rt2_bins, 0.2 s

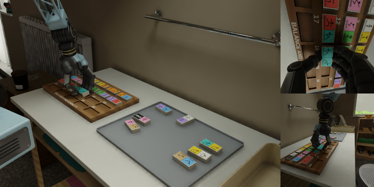R 706 249 811, 15 -12 -98, 95 -24 18, 30, tips 0 -28 175, 30 26 177, 0 26 178, -30 26 177. Camera -145 -607 1365, 76 47 -44, 53 -85 1

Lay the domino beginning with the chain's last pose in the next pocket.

0 128 128 127 135 137 128 228 128 128 128 128 128 128 128 128 128 128 128 128
